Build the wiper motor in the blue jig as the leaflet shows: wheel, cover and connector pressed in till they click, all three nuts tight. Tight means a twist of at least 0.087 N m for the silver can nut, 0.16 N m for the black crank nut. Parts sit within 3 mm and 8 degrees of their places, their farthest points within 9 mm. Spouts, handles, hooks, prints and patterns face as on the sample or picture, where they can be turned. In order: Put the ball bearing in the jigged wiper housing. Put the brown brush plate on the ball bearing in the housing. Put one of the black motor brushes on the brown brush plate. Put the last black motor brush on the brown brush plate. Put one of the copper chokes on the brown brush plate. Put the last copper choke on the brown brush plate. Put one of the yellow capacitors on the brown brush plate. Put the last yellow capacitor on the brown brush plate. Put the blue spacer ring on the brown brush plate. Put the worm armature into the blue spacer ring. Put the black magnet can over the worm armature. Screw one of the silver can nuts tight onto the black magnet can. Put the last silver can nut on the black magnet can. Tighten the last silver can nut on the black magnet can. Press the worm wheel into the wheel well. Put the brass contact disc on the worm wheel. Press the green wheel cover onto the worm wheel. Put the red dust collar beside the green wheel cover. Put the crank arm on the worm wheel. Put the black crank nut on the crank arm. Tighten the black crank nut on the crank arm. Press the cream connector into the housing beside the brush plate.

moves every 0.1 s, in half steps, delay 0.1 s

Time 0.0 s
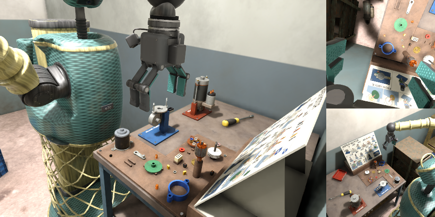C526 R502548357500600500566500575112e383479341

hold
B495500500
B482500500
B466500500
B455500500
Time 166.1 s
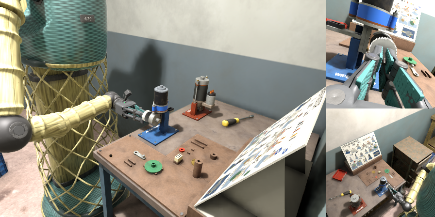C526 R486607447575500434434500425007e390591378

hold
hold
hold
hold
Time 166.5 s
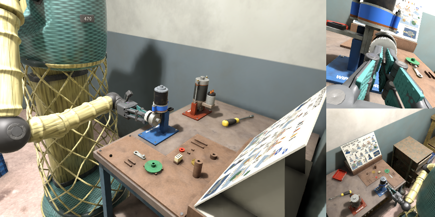C526 R487608447576500435435500424007e390591378

hold
hold
hold
R507500495e492502501
R512500490e485506504
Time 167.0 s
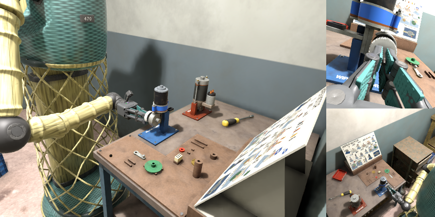C526 R488608447576500435435500424007e389591378

R512500490e481506505
R510500492e481506505
R509500493e487504502
R507500495
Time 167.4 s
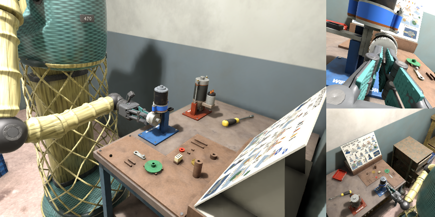C526 R490608445576501435435500424007e386592379

hold
R505500497
R505500497
hold
R505500495
R512500492
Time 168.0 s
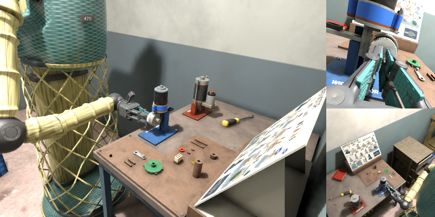C526 R490608445576500435435500424007e386592379

R517500487
R517500487
R514500488
R512500490
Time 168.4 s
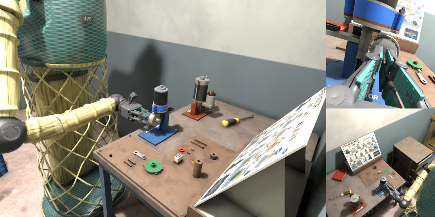C526 R493608442576500435435500424007e387591378

R514500488
hold
hold
R517500485
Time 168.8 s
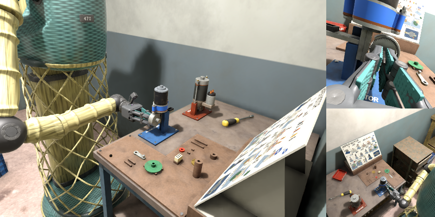C526 R493608442576500435435500424007e387591378

R519500483
hold
hold
R522500481
R524500478
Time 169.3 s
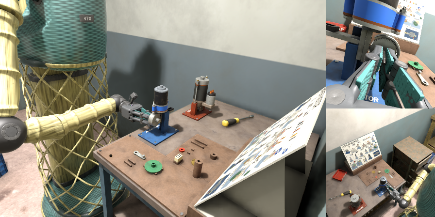C526 R493608442576500435435500424007e387591378

hold
hold
R517502485
R510500492
